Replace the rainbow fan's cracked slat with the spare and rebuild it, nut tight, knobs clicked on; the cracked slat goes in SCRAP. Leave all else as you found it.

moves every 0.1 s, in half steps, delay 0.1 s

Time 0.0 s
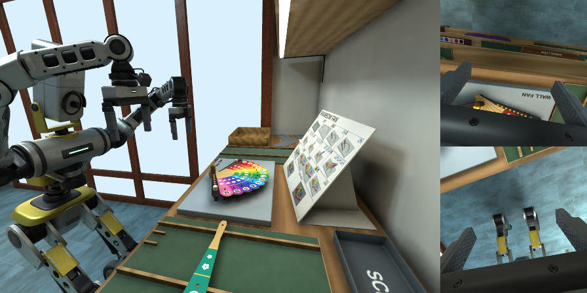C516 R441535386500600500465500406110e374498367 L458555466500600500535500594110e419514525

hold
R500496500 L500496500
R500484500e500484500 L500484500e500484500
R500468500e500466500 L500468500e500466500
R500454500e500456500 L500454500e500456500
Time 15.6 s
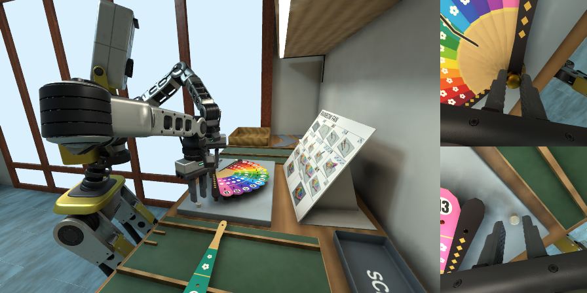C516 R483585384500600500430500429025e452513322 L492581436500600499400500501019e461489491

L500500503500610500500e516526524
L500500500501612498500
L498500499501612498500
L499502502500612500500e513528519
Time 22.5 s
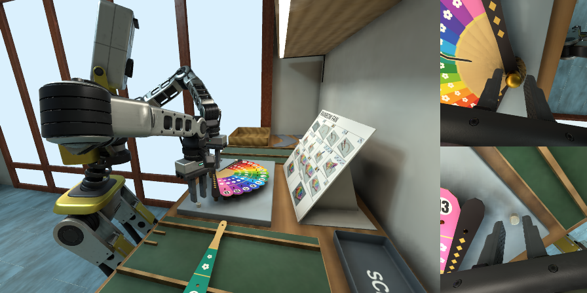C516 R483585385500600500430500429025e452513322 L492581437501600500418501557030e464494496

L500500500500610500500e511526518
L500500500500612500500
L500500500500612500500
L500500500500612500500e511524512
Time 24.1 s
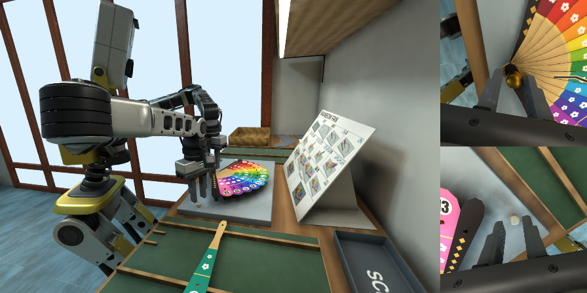C516 R483585384500600500429500429025e452513322 L492581437500600500573500431030e470513504

L498500499500612500500e502510504
L500502500498612499500
L500500500498612499500
L500500500500612500500e502512504
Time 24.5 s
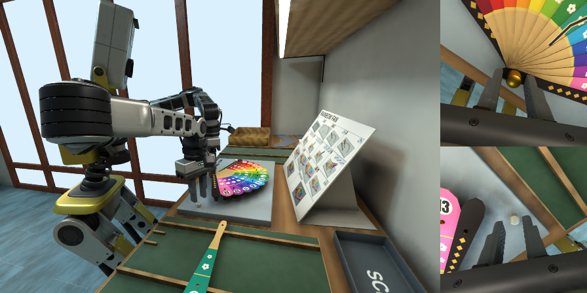C516 R483585384500600500429500429025e452513322 L492581437500600499499499400030e471517506

L500500500501612498500
L500500500501612498500
L500500500500604500500e502510501
L500500500500566500500
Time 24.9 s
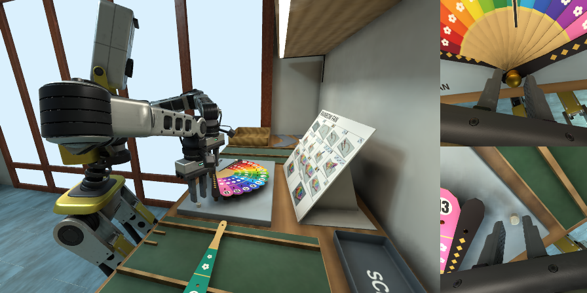C516 R483585384500600500429500429025e452513322 L492581437500600500426500433030e471519506

L500500500500524500500
hold
hold
L500500500500454500484
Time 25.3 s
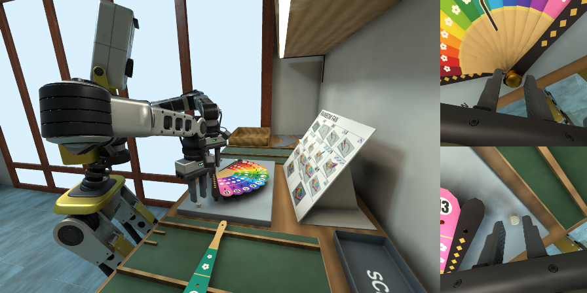C516 R483585384500600500430500429025e452513322 L492581437500600500414500448030e471519506

L500500500500408500500e498490499
L500500500500390500500
L500500500500388500500e497484497
L500500500500388500500
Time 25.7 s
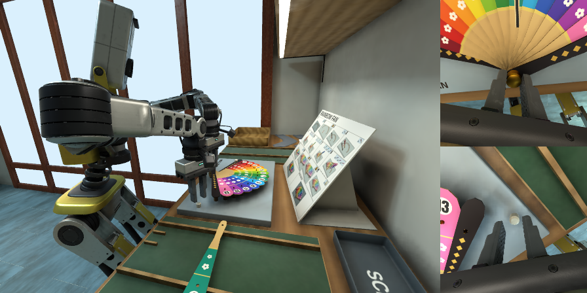C516 R483585384500600500430500429025e452513322 L492581437500600500461500408019e471517505

L500500500500388500493
L502500501500388500500e497484497
L502500501500388500504
L502500501500388500500
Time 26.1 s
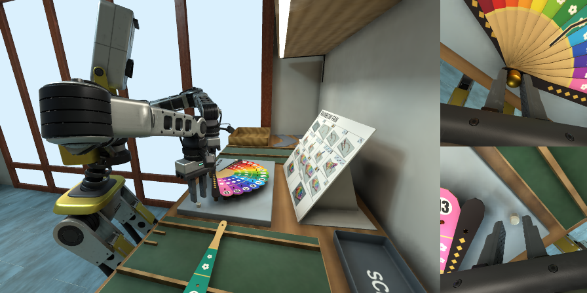C516 R483585384500600500430500429025e452513322 L492581437500600500541500409019e470514505

L502500501500388500500e497482495
L502500501500388500500
L500500503500388500500
L500500503500388500500e495480493
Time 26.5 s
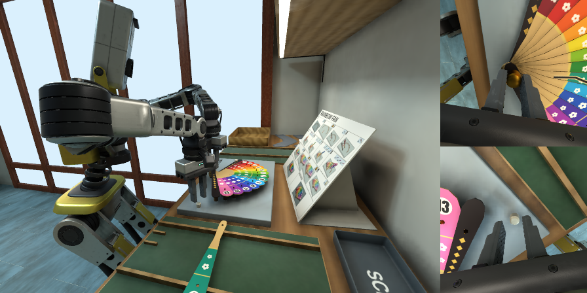C516 R483585384500600500429500429025e452513322 L492581437500600500595500468019e470511504

L500500503500388500500
L500500503500388500500
L499500502502388501500e494478492
L499500502502388501500
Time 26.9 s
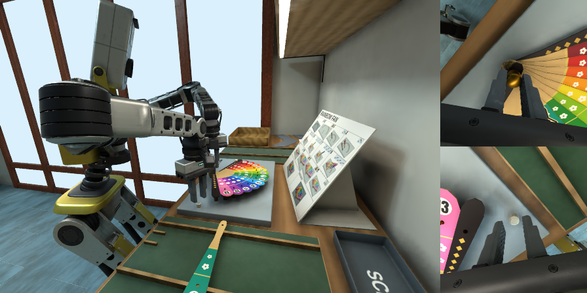C516 R483585384500600500429500429025e452513322 L492581437500600499588500548019e469506502

L499500502500388500500e492474491
L499500502500388500500
L499500502500388500500e490474487
L499500502499388502500
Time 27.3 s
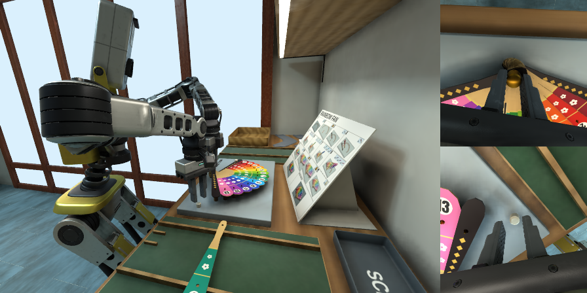C516 R483585384500600500430500429025e452513322 L492581437501600500524500597019e467501500

L499500502499388502500e489474485
L499500502500388500500
L499498502502388501500
L499498502500388500500e488472480
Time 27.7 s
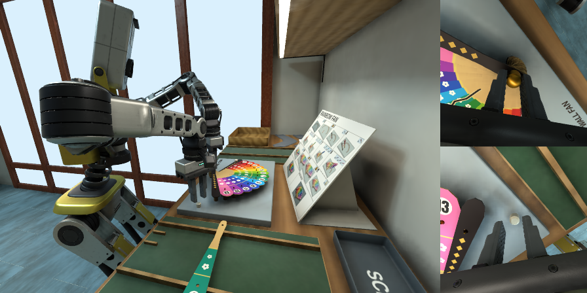C516 R483585384500600500430500429025e452513322 L492581437501600500445501584019e465496497

L500498500500388500500
L500500500500388500500e484470473
L500500500500396500500
L500500500500434500500
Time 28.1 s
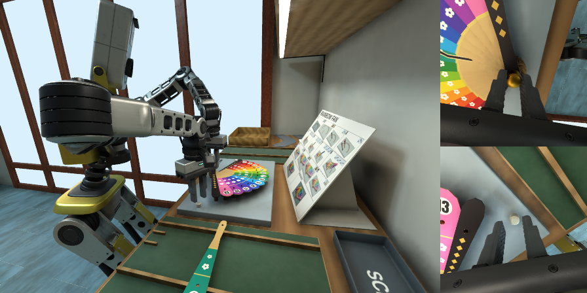C516 R483585384500600500429500429025e452513322 L492581437500600500401500517019e462490492

hold
L500500500500496500500
hold
hold
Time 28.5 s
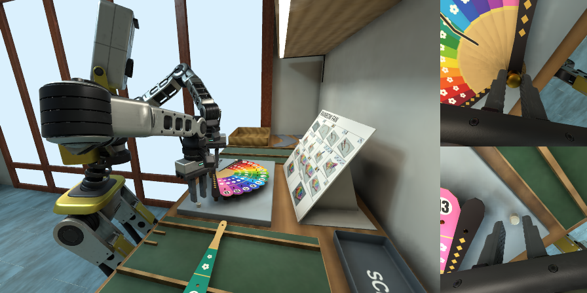C516 R483585384500600500430500429025e452513322 L492581437500600500400500497019e461490491

L500500500500546500511
L500500500500592500500e513522519
L500500500500610500500
L500500500500612500500
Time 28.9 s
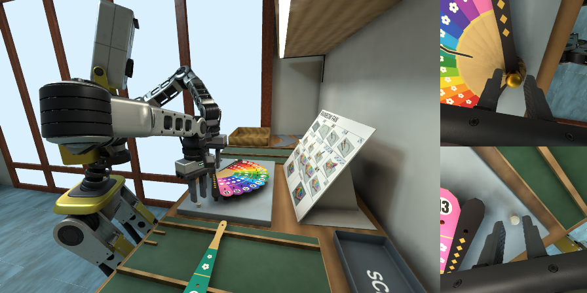C516 R483585384500600500430500429025e452513322 L492581437500600500412500548030e463493495

L500500500500612500500e514526520
L500500500500612500500
L500500500501612498500
L500500500501612498500e510526513
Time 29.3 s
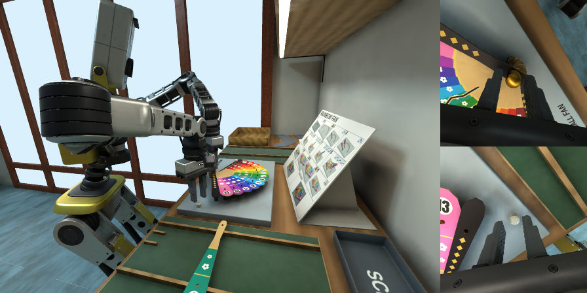C516 R483585384500600500429500429025e452513322 L492581437500600500476500597030e466500499

L500500500500612500500
L500500500502612501500e507522511
L500500500500610500500
L498500499500612500500e506518508
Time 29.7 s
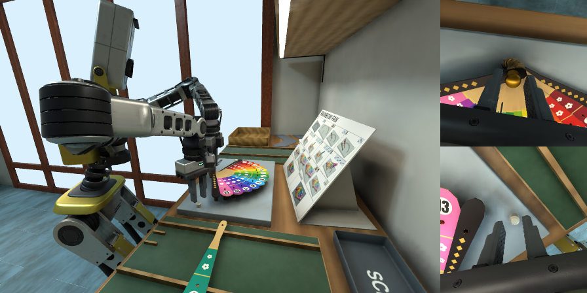C516 R483585384500600500430500429025e452513322 L492581437500600500555500584030e468505502

L500500500500612500500
L500500500500612500500
L500502500500612500500e505518507
L500500500501612498500
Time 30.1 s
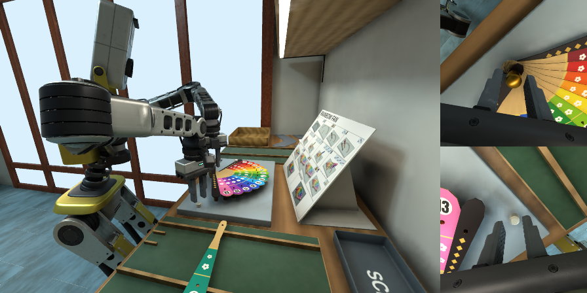C516 R483585384500600500429500429025e452513322 L492581437500600499599500517030e469509504

L500500500501612498500
L500500500500612500500e503516505
L500500500500610500500
L500500500500610500500
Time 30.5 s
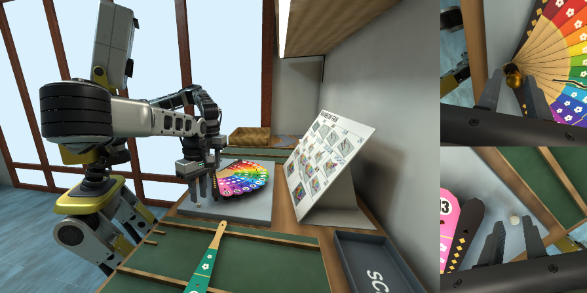C516 R483585384500600500430500429025e452513322 L492581437500600500579500439030e470513505

L500500500500612500500e503514503
L502500501500612500500
L500500500501612498500e502510501
L500502500500612500500
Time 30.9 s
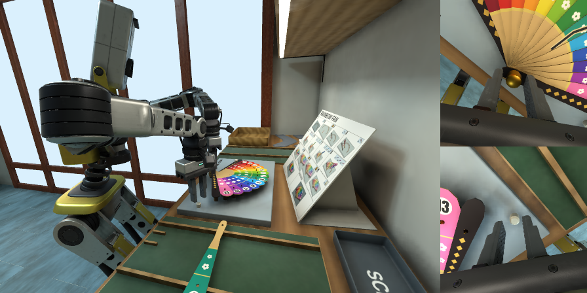C516 R483585384500600500430500429025e452513322 L492581437500600500510500400030e471516505

L498500499500612500500e502510501
L500500500500612500500
L500500500500612500500
L500500500500604500500e502508501
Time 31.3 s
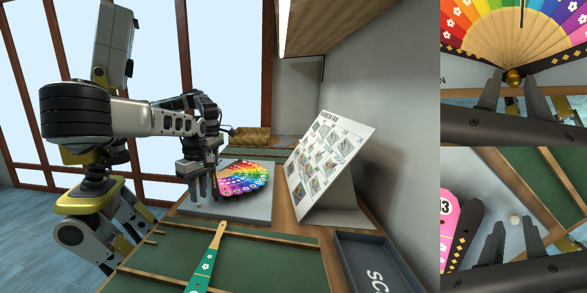C516 R483585384500600500430500429025e452513322 L492581437500600500433500425030e471519506

L500500500500566500500
L500500500500526500500
hold
hold
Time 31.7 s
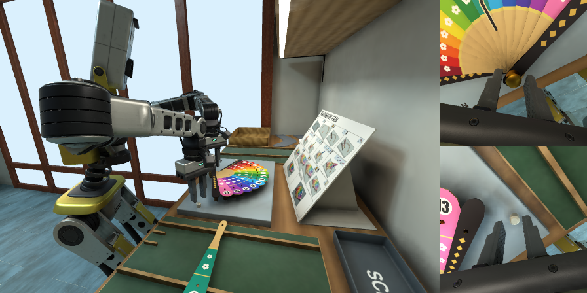C516 R483585384500600500429500429025e452513322 L492581437500600500414500449030e471519506

L500500500500452500485
L500500500500408500500e498490499
L500500500500390500500
L500500500500388500493e497486500
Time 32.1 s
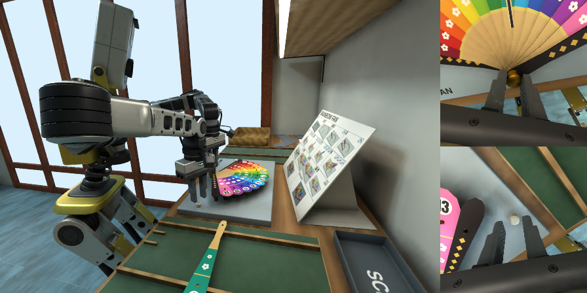C516 R483585384500600500429500429025e452513322 L492581437500600500452500412019e471518505

L500500500500388500500
L500500500500388500500e497484497
L500500500500388500500
L500500500500388500500
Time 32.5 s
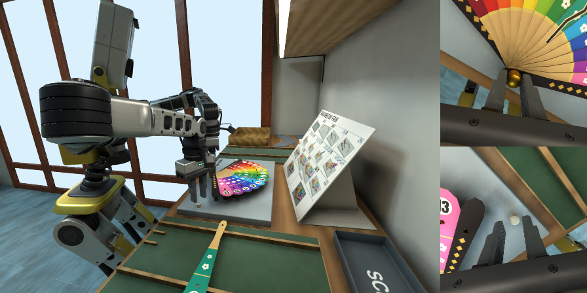C516 R483585384500600500430500429025e452513322 L492581437500600500532500405019e471515505

L500500500500388500500e497484497
L500500500500388500500
L500500500500388500500e495482496
L500500500500388500500
